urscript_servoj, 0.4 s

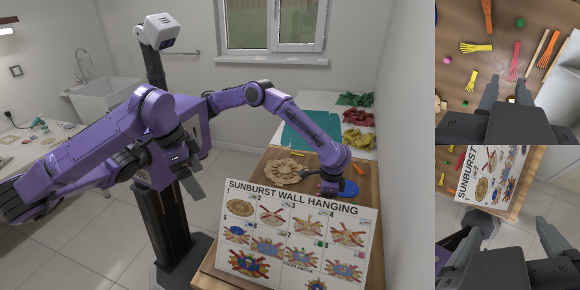R joints 149 69 72 117 -18 -118 51, 396 -245 405, 24 20 -95, 64 -77 0, 94. L joints 118 -6 14 57 9 -73 52, 632 128 114, -1 0 -100, 26 -97 0, 30. Torso joints 713. Base. Camera 732 -595 791, -51 68 -52, 83 55 -9
servoj([2.6044, 1.2123, 1.2520, 2.0447, -0.3075, -2.0615, 0.8913]) # right
rq_move(0) # right
servoj([2.0557, -0.0960, 0.2430, 0.9986, 0.1597, -1.2689, 0.9039]) # left
rq_move(174) # left
set_torso([0.713])
set_base([0.000, 0.000, 0.0000])

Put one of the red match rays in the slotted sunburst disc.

servoj([2.6044, 1.2129, 1.2519, 2.0447, -0.3061, -2.0616, 0.8912]) # right
servoj([1.8414, -0.1453, 0.2092, 0.7856, 0.1599, -1.2513, 0.9457]) # left
set_base([0.000, 0.000, 0.0005])
